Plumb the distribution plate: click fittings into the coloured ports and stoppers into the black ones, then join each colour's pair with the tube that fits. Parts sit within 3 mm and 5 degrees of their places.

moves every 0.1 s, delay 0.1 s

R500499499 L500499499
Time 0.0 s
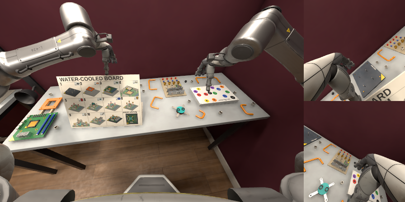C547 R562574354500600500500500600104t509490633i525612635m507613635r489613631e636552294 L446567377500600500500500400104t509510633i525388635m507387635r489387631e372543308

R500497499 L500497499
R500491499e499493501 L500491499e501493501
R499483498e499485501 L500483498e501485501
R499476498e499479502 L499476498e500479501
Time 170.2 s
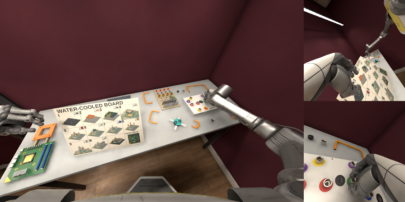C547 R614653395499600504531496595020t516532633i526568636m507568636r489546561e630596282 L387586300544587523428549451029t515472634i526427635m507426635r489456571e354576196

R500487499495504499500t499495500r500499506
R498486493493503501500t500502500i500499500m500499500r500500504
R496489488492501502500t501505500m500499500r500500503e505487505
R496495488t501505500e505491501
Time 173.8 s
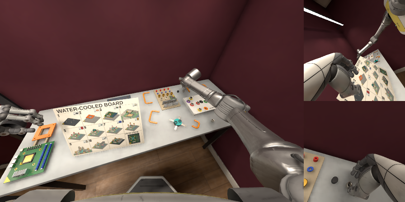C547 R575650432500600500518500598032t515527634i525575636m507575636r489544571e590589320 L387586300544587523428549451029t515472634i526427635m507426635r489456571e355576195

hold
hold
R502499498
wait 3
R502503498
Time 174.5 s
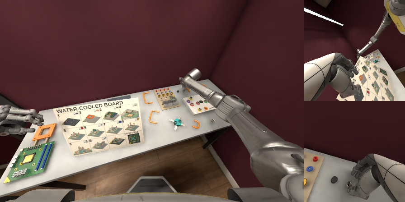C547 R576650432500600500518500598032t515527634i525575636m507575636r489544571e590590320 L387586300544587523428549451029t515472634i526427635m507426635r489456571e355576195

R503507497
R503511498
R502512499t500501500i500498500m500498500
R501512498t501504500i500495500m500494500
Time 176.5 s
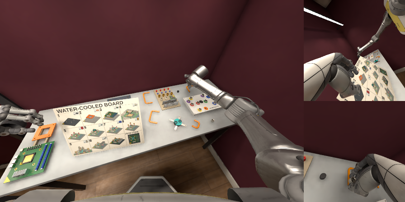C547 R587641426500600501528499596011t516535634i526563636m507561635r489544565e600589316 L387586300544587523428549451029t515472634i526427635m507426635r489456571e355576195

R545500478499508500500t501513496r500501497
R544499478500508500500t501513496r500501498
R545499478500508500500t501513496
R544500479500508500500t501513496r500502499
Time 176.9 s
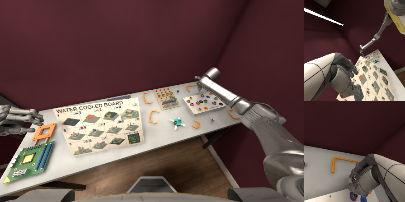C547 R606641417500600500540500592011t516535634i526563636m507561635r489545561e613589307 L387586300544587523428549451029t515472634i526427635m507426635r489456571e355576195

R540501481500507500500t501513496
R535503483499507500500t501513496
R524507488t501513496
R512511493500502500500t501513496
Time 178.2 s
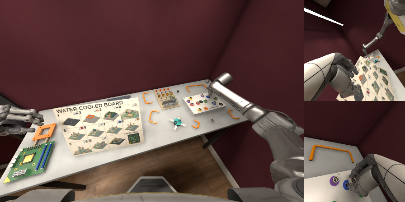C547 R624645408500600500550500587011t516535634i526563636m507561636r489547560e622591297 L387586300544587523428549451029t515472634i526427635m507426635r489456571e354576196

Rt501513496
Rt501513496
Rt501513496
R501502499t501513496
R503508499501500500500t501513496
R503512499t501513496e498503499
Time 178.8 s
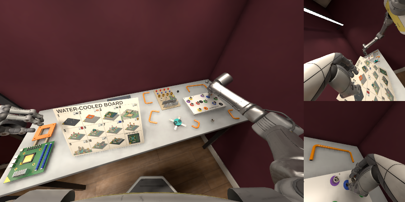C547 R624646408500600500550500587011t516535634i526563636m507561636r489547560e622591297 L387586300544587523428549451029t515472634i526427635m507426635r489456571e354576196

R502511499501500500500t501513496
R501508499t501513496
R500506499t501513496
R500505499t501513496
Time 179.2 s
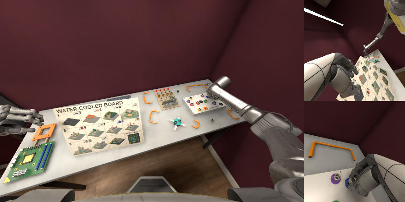C547 R625651408500600501550499587011t516535634i526563636m507561636r489547560e621593297 L387586300544587523428549451029t515472634i526427635m507426635r489456571e354576196

R500504499t500513496
R500503499t500513496
R501502499t500513496
R501501499t500513496
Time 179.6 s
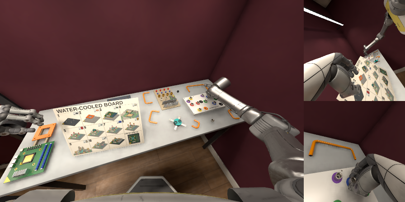C547 R625652408500600501550499587011t516535634i526563635m507561636r489547560e621594297 L387586300544587523428549451029t515472634i526427635m507426635r489456571e354576196

Rt501514496
Rt500513496
Rt500513496
Rt500514496
R501501499500499500500t500507498i499496499m500497499
R501501499500497500500t500501500i500500501m500499500
R501501499500496500500t500499500i500501500m500501500
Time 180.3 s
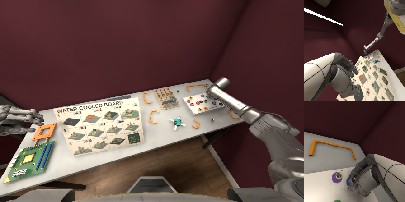C547 R625652409501600501548499588012t516534634i526563636m507561636r489547560e621593297 L387586300544587523428549451029t515472634i526427635m507426635r489456571e354576196

Rm500501500
Rt500499500i500501500m500501500
Ri500502500m500502500
R500500499t499495500i500505500m500506500
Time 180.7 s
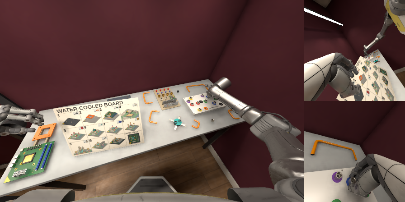C547 R625652409500600501547499589014t516533634i526564636m507563636r489547560e621593297 L387586300544587523428549451029t515472634i526427635m507426635r489456571e354576196

R500498499t499491499i500510499m500513499r500498505
R501494499500501500500t499491500i500507500m500510500
R501489499499503500500t499496500m500507500r500499506
R498487496497504501500t500501500r500499506
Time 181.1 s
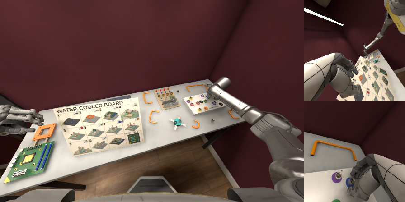C547 R625651408501600501548499588033t514524634i526573636m507574635r489545565e621593297 L387586300544587523428549451029t515472634i526427635m507426635r489456571e354576196

R493487490495502503500t501504500m500499500
R493492487494501503500r500499503
R495498489
R498503494499500501500
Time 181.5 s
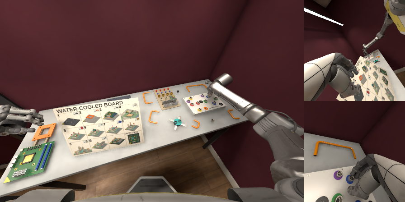C547 R622647404497600494550506586030t515528634i526573636m507574635r489544571e623591297 L387586300544587523428549451029t515472634i526427635m507426635r489456571e354576196

R500507498
R500510499
R500514498
R500516498
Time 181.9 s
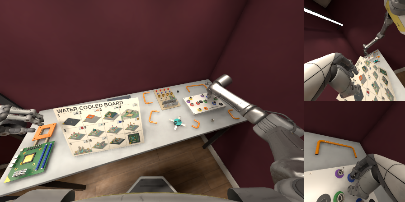C547 R622649404497600495550506586028t515528634i525572635m507572635r489544571e623592296 L387586300544587523428549451029t515472634i526427635m507426635r489456571e355576196

hold
Ri501503501m500502501
hold
Ri501505501m500503501
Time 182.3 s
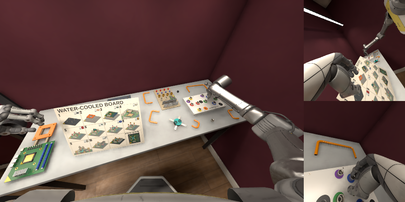C547 R623649405497600496551504586026t515528634i525570634m507571634r489544571e623592297 L387586301544587523428549451029t515472634i526427635m507426635r489456571e355576197

R499510496i501505502m500504502
R499500496i501506502
R498489491t500499500i501507502m501506502e509492496
R497477482499501500500i501506501e517489488
R495474469500503500500i500500499m500501500e522492478
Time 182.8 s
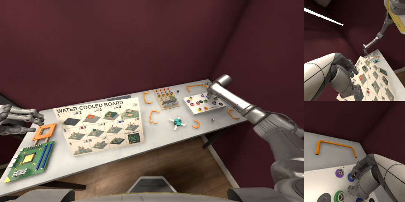C547 R621647403497600495550506586032t515528634i526576636m507575636r489544571e624591295 L387586300544587523428549451029t515472634i526427635m507426635r489456571e354576196

R492485457501504500500i500497499m500498499e523499469
R491496451501504499500e522502465
R491500450500504499500m500498499
R491500451500504500500
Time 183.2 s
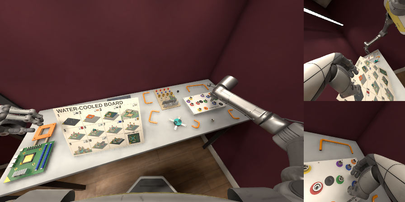C547 R618641384499600497555503583032t515527634i526575635m507575635r489544571e636590278 L387586300544587523428549451029t515472634i526427635m507426635r489456571e354576196

R491500451501504500500
R491500450501504500500
R490500449500504499500
R491504455500504499500e509499472
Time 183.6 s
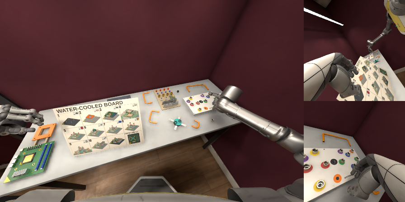C547 R614641366499600499560501580031t515527634i526575635m507575635r489544571e641591266 L387586300544587523428549451029t515472634i526427635m507426635r489456571e354576196

R493513464500504500500
R496519476500503500500
R498520488
R499514496
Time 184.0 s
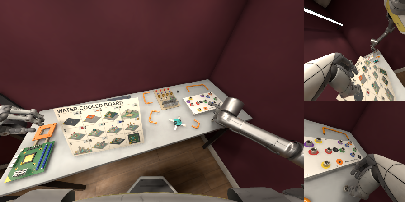C547 R611646351500600500564500577031t515527634i526575635m507575635r489544571e643593256 L387586300544587523428549451029t515472634i526427635m507426635r489456571e354576196

R500507498
hold
hold
hold
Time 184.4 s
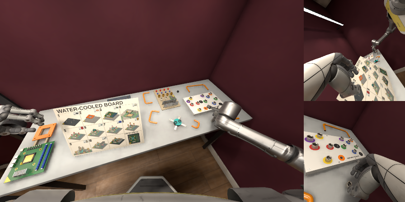C547 R611650350500600500564500577031t515527634i526575635m507575635r489544571e642595255 L387586300544587523428549451029t515472634i526427635m507426635r489456571e354576196

R502503499
R503508498
R502512497
R501513498t500501500i499499500m500499500
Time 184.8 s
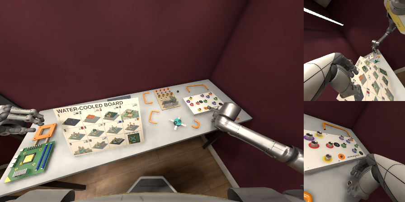C547 R611652350500600500564500577031t515527634i526575635m507575635r489544571e642595254 L387586300544587523428549451029t515472634i526427635m507426635r489456571e354576196

R501513499t501504500i499496500m500495500
R500511499i500496500
R500507499t501504500i500496500m500495500
R500504499t500503500i500496500m500495500
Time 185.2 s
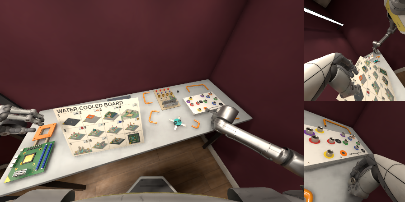C547 R611657350500600500564500577024t515531634i526571635m507570635r489544571e640598254 L387586300544587523428549451029t515472634i526427635m507426635r489456571e354576196

Rt500503500i500496500m500495500
R501500499t500503500i500496500m500495500
Rt500503500i500496500m500495500
Rt500499500i500496500m500495500
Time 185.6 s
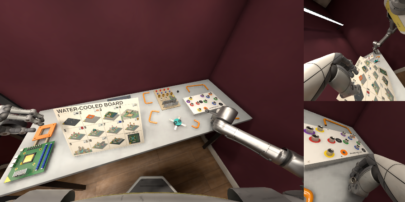C547 R611658350500600500564500577015t516534634i526566635m507564635r489544571e640599253 L387586300544587523428549451029t515472634i526427635m507426635r489456571e354576196

R500498499i500495500m499500500
R500491499i500495500e503494503
R500481500e506489504
R500469501500498500500t501506499i499499499m500496499e508483505
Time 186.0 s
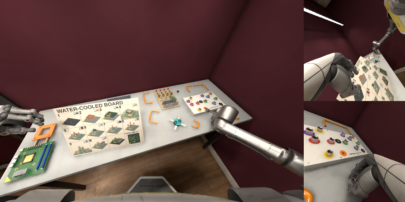C547 R611656350500600500564500577015t515532634i526562636m506563636r489544571e641598254 L387586300544587523428549451029t515472634i526427635m507426635r489456571e354576196

R500463504500496500500t501508499i499499499r500500497e508480507
R498469516500495500500m500496499e503485516
R496480529500494500500i499496499m500497499r500500497e497493525
R495490539500494500500t500507498i499495498m500496498r500500497
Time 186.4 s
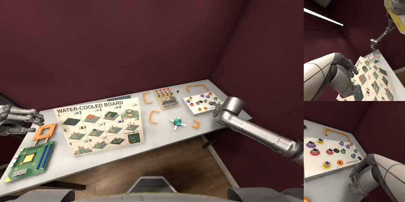C547 R611643355500600500560500580012t516534634i525563636m506561635r489544568e644591257 L387586301544587523428549451029t515472634i526427635m507426635r489456571e354576197

R494496543500494500500t501509497i499494498m500495498r500500497
R494499540500494500500t501510497r500500497
R496502533501495500500t501511497i499494498m500495498r500501497
R497507520501496500500t501512497m500494498r500501497
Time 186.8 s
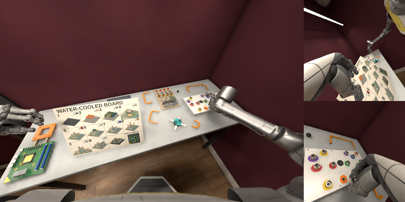C547 R608641372500600499552501585011t516534634i525562635m507561635r489544564e639592270 L387586300544587523428549451029t515472634i526427635m507426635r489456571e354576196

R499512508t501512497
R501509501t501512496r500501498
Rt500508498i499495499m499496498
R500500499t500508498r500501499
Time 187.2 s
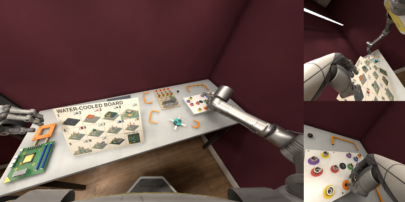C547 R608645376500600499550500587011t516534634i526562635m507561636r489545561e636594274 L387586300544587523428549451029t515472634i526427635m507426635r489456571e354576196

Rt500508498i499495498r500501499
Rt500509498m500496498
Rt500509497
R501502499502500500500t500509498
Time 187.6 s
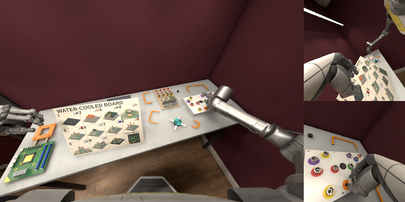C547 R608645376501600500550500587011t516534634i525562635m506560635r489547560e636594274 L387586300544587523428549451029t515472634i526427635m507426635r489456571e354576196

R501507499504500499500t500509498
R500510499503500498500t500509498
R500510499t500509498i499496499
R500509499t500509498
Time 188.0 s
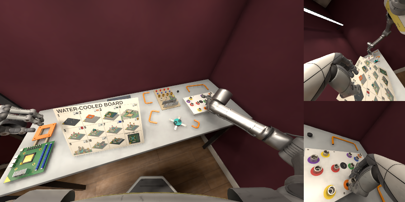C547 R608649377502600503550496587011t516534634i525562635m506560635r489547560e635597273 L387586300544587523428549451029t515472634i526427635m507426635r489456571e354576196

R500507499t500509497e499501500
R500505499501500500500t500509497
R501504499t500509497
R501504498t500508498
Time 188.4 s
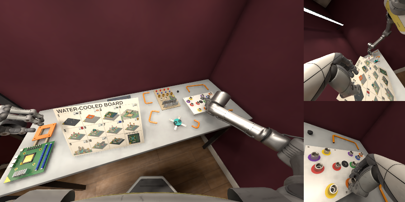C547 R608652377502600504550495587011t516534634i525562636m506560635r489547560e634598272 L387586300544587523428549451029t515472634i526427635m507426635r489456571e354576196

R500503499t500508498
Rt500508498
Rt500509498
Rt500508498
R501501499t500510497i499495498
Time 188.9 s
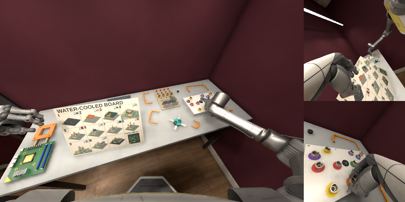C547 R608652377502600504550495587011t516534634i525562636m506560635r489547560e634598272 L387586300544587523428549451029t515472634i526427635m507426635r489456571e354576196

Rt500511497i499494498m500495498
R501501499500499500500t500506499i500497499m500497499
R501501499500497500500t500499500i500501500m499500500
R501501499500496500500m500501500
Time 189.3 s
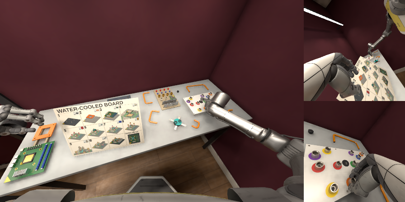C547 R608652377502600504549496587011t516534634i526562635m506561635r489547560e634598272 L387586300544587523428549451029t515472634i526427635m507426635r489456571e354576196

Rt500499500
Rt500499500i500501500m500501500
R501500499t500498500i500502500m500501500
Rt499494500i500506500m500506500r500500501
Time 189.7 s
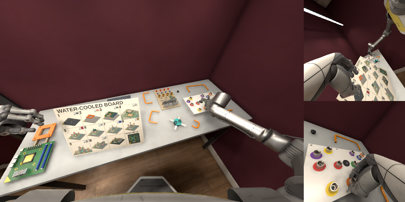C547 R608653377502600504546496588014t516533634i526564636m506562636r489547560e635598272 L387586300544587523428549451029t515472634i526427635m507426635r489456571e354576196

R501498499t498490501i500509500m500511500r500498505
R501494499499501501500t498490501i500507500r500497507
R500489500497503502500r500498507
R498486496495504502500t500501500m501501500r500499506
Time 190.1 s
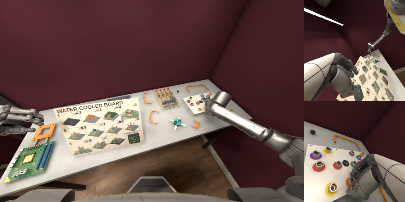C547 R608651376501600502548497588033t514523635i526573636m506573636r489544566e635597272 L387586300544587523428549451029t515472634i526427635m507426635r489456571e354576196

R494488489493502503500t501504500
R493492487494501503500t501505500
R495498490497500502500r500500501
R497503495
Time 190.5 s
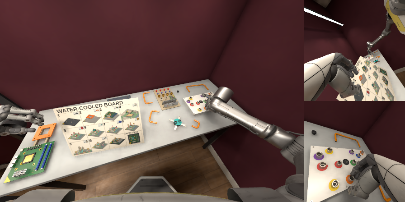C547 R606647372497600495550506586030t515527635i526573636m507573636r489543571e636594274 L387586300544587523428549451029t515472634i526427635m507426635r489456571e354576196

R499507498
R500510499
R501514498m500501500
R501516498
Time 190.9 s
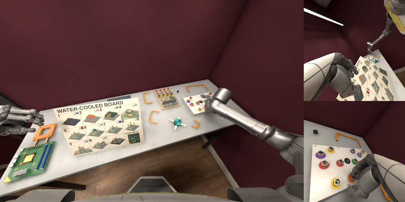C547 R605649373497600495550506586027t515528635i525572635m507571635r489543571e636595273 L387586300544587523428549451029t515472634i526427635m507426635r489456571e355576196

R500515497m500503501
Ri501504502
Rm500504502
Ri501505502m500505502
R500509497m500506502
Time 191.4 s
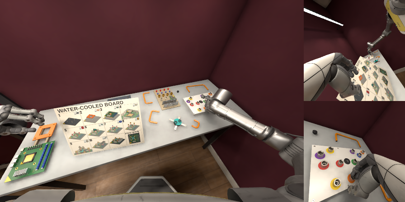C547 R606649373498600497550504586026t515528635i525570634m507571634r489543571e636596274 L387586301544587523428549451029t515472634i526427635m507426635r489456571e355576197

R500499498i501506502e502494504
R495487505497498501500t500499500i501507502m500507502e501490511
R487476517499495500500i501507501m500505501e495489521
R478476528500492500500i500500499m500499500
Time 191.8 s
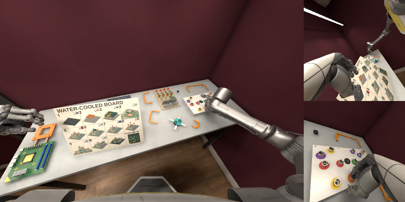C547 R604647373497600495549506587032t515528635i526576636m507577636r489543571e636594275 L387586301544587523428549451029t515472634i526427635m507426635r489456571e354576196

R472487536501490500500i500497499m500497499
R469496541502490500500
R469499542502490500500
R469499542502490500500
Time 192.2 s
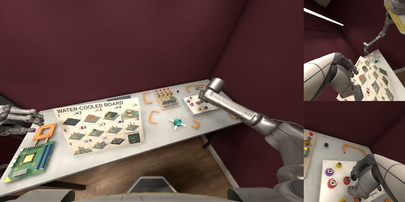C547 R592641391498600495535505593032t515527635i526575635m507575635r489543571e625594292 L387586300544587523428549451029t515472634i526427635m507426635r489456571e354576196

R469499541502490500500
R469499541502490500500
R469499541503490499500e466493533
R469499541503490499500
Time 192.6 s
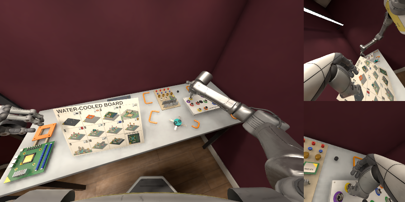C547 R580641407499600496523504597032t515527635i526575635m507575635r489543571e614593304 L387586300544587523428549451029t515472634i526427635m507426635r489456571e354576196

R470499542503490500500
R472504539503490500500
R477512532502491500500
R484518522502493500500
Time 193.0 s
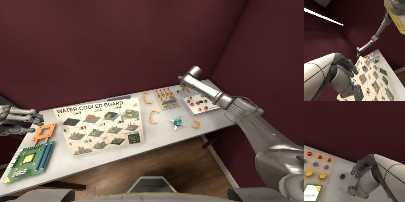C547 R565643427500600498506502600032t515527635i526575635m507575635r489543571e593588319 L387586300544587523428549451029t515472634i526427635m507426635r489456571e355576195

R493520510502496500500
R499516502502498500500
R502508499
hold
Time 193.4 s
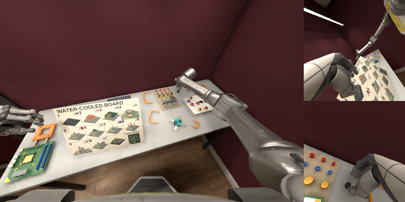C547 R562649431500600499500501600032t515527635i526575635m507575635r489543571e587589321 L387586300544587523428549451029t515472634i526427635m507426635r489456571e355576195

hold
hold
R502503498
R504507498
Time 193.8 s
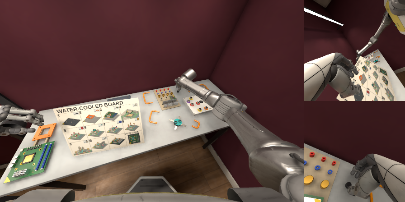C547 R562651431500600500500500600032t515527635i526575635m507575635r489543571e587590321 L387586300544587523428549451029t515472634i526427635m507426635r489456571e355576195

R504511498
R503513498t500502500i500498500m500498500
R502513498t501506500i500495500m500495500
R501511499i500495500m500495500
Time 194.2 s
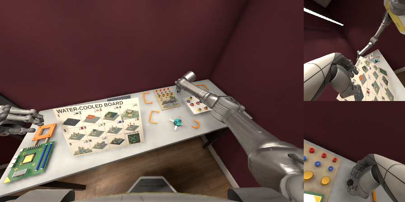C547 R563655431500600500500500600029t515528635i526574635m507574635r489543571e586592321 L387586300544587523428549451029t515472634i526427635m507426635r489456571e355576195

R500508499t501505500i500495500m500495500
R500504499t501505500i500495500m500495500
R501501498t501505500i500495500m500495500
Rt501505500i500495500m500495500
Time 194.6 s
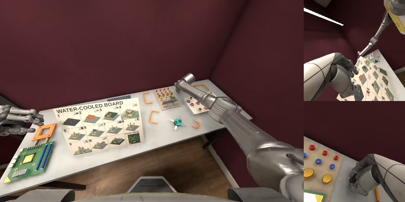C547 R563658431500600500500500600016t516535635i526567636m507567636r489543571e584593321 L387586300544587523428549451029t515472634i526427635m507426635r489456571e355576195

Rt500502499i499499499m500499499
Rt501507498i499497499m500497499r500500499
Rt501512496i499495498m500495497r500500497
Rt501514495i499494498m500494497
